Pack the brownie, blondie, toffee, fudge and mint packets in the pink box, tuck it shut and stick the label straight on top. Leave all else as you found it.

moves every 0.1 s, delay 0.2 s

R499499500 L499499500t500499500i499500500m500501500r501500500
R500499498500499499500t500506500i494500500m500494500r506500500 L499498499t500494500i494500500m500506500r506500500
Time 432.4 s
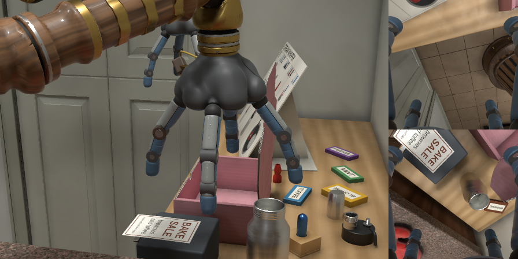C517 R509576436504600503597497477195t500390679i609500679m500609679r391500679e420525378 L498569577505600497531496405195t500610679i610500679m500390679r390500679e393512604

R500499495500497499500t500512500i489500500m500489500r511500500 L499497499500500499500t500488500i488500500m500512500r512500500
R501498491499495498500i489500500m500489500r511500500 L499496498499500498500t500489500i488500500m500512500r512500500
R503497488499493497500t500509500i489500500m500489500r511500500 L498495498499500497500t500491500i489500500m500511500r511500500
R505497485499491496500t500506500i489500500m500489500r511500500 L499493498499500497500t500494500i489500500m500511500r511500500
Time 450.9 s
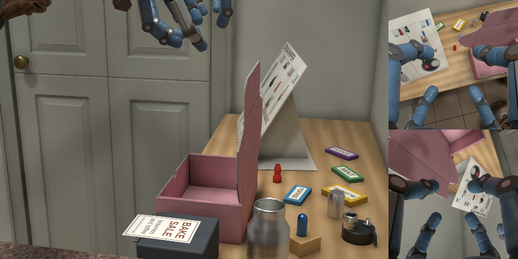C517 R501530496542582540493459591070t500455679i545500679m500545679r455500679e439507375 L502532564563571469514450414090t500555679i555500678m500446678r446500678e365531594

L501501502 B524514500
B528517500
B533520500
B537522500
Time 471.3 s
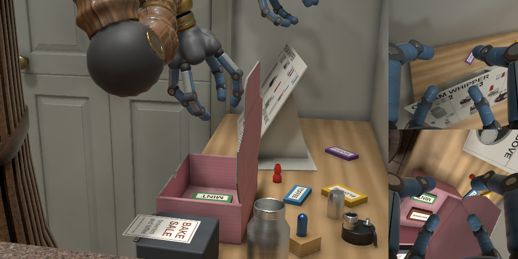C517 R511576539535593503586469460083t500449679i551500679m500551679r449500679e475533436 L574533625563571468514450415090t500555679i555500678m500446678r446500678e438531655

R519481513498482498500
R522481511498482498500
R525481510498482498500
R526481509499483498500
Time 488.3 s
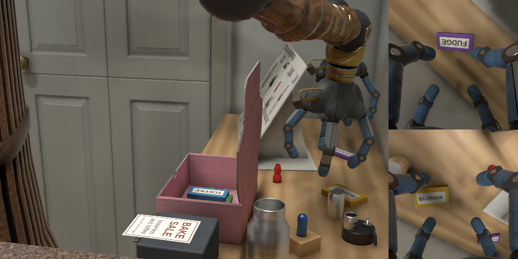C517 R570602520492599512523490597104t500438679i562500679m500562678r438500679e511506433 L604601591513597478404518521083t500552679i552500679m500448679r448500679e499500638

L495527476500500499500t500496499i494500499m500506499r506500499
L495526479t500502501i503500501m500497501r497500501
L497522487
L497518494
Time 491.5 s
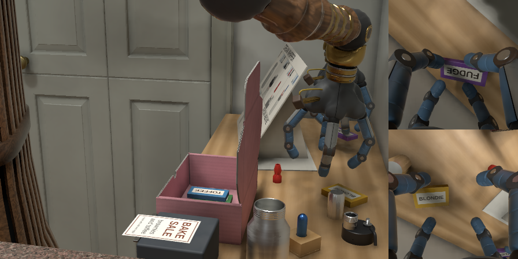C517 R571602520492599512523490597104t500438679i562500679m500562678r438500679e511506433 L602607588514596477404519521051t500538679i534500677m500467677r461498678e498504636

L498458491498494505500
L496452489497493506500
L494450488497492507500e509483506
Re505497503 L492449487497492506500e509482507
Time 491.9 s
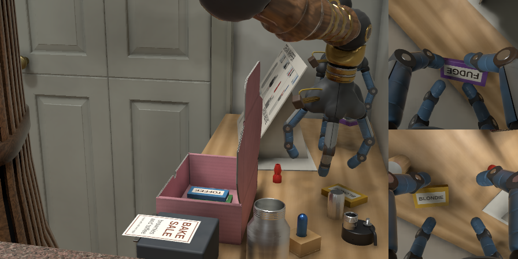C517 R571602520492599512523490597104t500438679i562500679m500562678r438500679e511506433 L602594585511596476402515514051t500538679i533500677m500467677r461498678e499499640

L489449487497492506500e506484507
L485450486496492506500e503488508
L481452485496492505500e501491509
L476456483496491504500e497495511
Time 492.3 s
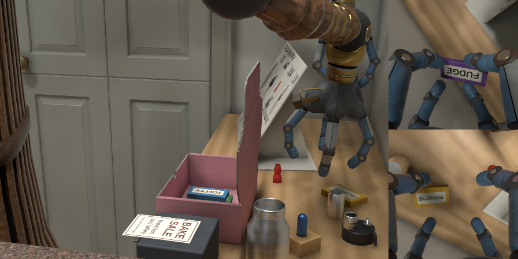C517 R571602520492599512523490597104t500438679i562500679m500562678r438500679e511506433 L599572580506596474400507501051t500538679i533500677m500467677r461498678e501493646

L471459483496491503500
L463466482497492502500
L457474481497492500500
L453482480497492499500e479515512
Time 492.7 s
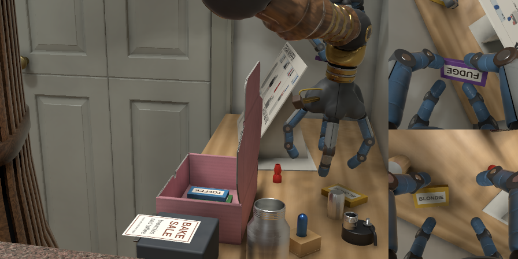C517 R571602520492599512523490597104t500438679i562500679m500562678r438500679e511506433 L589552573506595469401502487051t500538679i533500677m500467677r461498678e497491653

L451489479498492499500e479516510
L450496479499493499500e480519505
L450503478499494499500e479522501
L452509478500494499500e479523498
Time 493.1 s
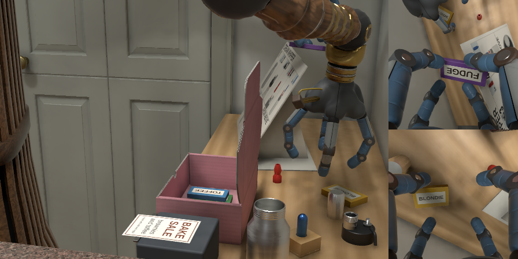C517 R570602520492599512523490597104t500438679i562500679m500562678r438500679e511506433 L569544564512594467403503474051t500538679i534500677m500467677r461498678e488498659

L453514478501494499500e480523495
L453518479501495499500e481523493
L455520480502495499500e481522492
L457523479502495498500e483521489
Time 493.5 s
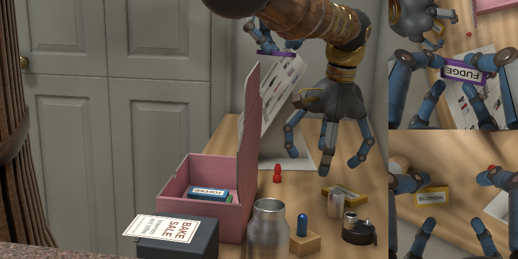C517 R571602520492599512523490597104t500438679i562500679m500562678r438500679e511506433 L549548555518593469407506465051t500538679i533500677m500467677r461498678e477508659

L458525477502495498500e485520487
L460527475503496499500
L464528473504496499500
L469530470504495499500
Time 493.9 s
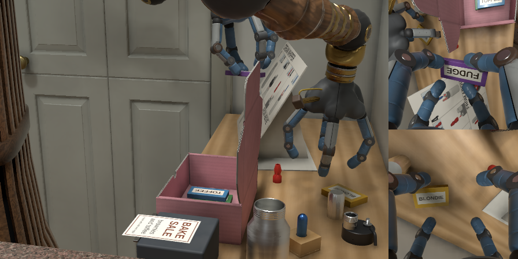C517 R570602520492599512523490597104t500438679i562500679m500562678r438500679e511506433 L530558545523593473410510457051t500538679i533500677m500467677r461498678e469518655

L474531467505495500500
L481532464505496500500e506516461
L487532462505497500500e508514457
L493534462505497501500e507513455
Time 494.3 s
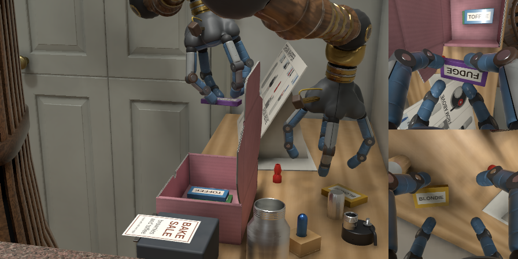C517 R570602520492599512523490597104t500438679i562500679m500562678r438500679e512506433 L516571532526595481414514452051t500538679i533500677m500467677r461498678e466527642

L496535464505497501500e505511455
L498534470504498500500e503509463
L499533478503499499500e500506474
L499535488e497505485
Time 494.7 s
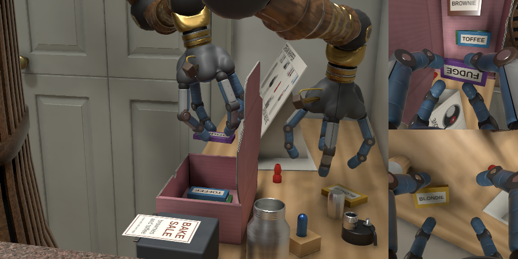C517 R571602519492599512523490597104t500438679i562500679m500562678r438500679e512506433 L513587516525596491416517449051t500538679i533500677m500467677r461498678e469533622

L500535495e494504494
L500531500499500500500e494504498
L500524502e496502499
L500518501e497502500
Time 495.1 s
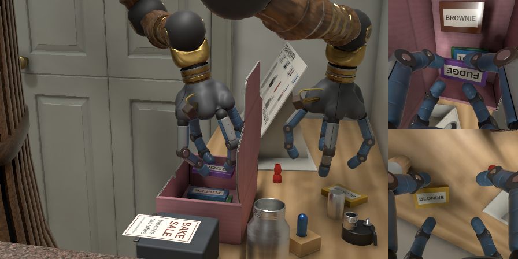C517 R571602519492599512523490597104t500438679i562500679m500562678r438500679e512506433 L513603509525597495417519448051t500538679i533500677m500467677r461498678e468536614

L499513500e498501500
L499507501
hold
hold
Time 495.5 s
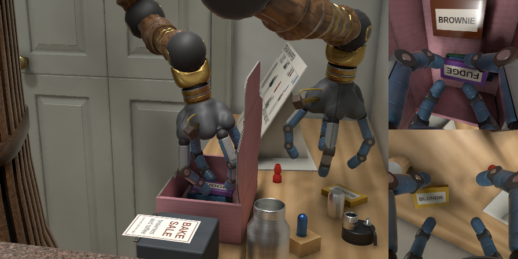C517 R571602520492599512523490597104t500438679i562500679m500562678r438500679e512506433 L513612509525597494417519448051t500538679i533500677m500467677r461498678e466537613

hold
hold
hold
hold
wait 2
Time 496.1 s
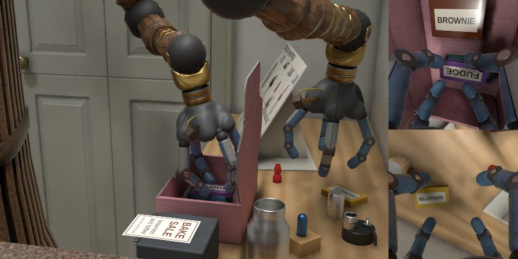C517 R571602520492599512523490597104t500438679i562500679m500562678r438500679e512506433 L513613509525597494416518448051t500538679i533500677m500467677r461498678e466537613

L500500501t500498499r502502500
Lt500499500r501500500
Lt500501500i501500500m500499500r499500500
Lt500502500i502500500m500498500r499500499
Lt500503500i503500500m500497500r498501499
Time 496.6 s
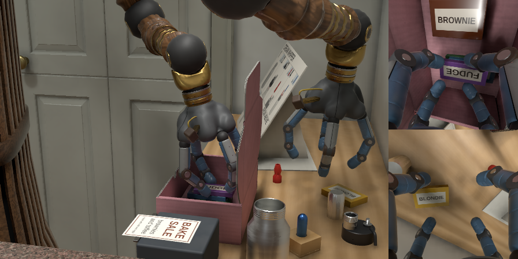C517 R571602520492599512523490597104t500438679i562500679m500562678r438500679e512506433 L513613509525597494416518448051t500538679i533500677m500467677r460498679e466537613

Lt500503500i504500500m500496500r497501500
Lt500505500i504500500m500496500r496501500
Lt500503500i504500500m500495500
Li505500501m500495501r499501500
Li505500501m500495501
Li504500502m500496502
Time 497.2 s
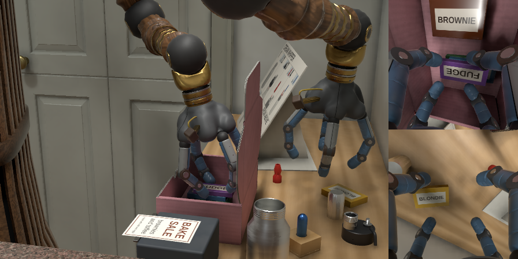C517 R571602520492599512523490597104t500438679i562500679m500562678r438500679e512506433 L513613509525597494417518448062t500544679i538500677m500462677r456498678e466537613

hold
Lm500498501r500501501
Li501500500
hold
R501502502t500501500i498500500m500499500r502500500 L498494501t500501500i501500500m500499500r499500500
R504508504t500504499i493500499m500494499r506500499 L498486501i501500500
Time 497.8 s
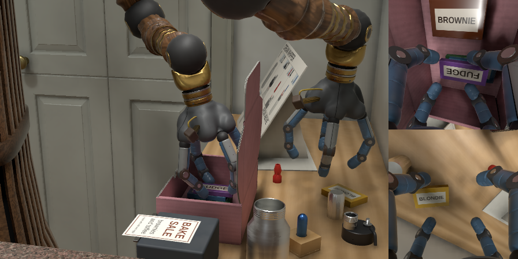C517 R571602520492599512523490597104t500438679i562500679m500562678r438500679e512506433 L513613509525597494417518448068t500544679i544500679m500456679r456500679e466537613

R508516506499500499500t500501500i498500500m500499500r501500500 L499476501m500499500
R511524507t500504499i494500499m500494499r506500499 L500466501t500501500e509495502
R510526508t500499501i502500501m500501501r498500501 L499461505498498500500t500495500i495500500m500506500r506500500e507495507
R507524506 L498461511495495501500t500489500i489500500m500512500r512500500e498498515
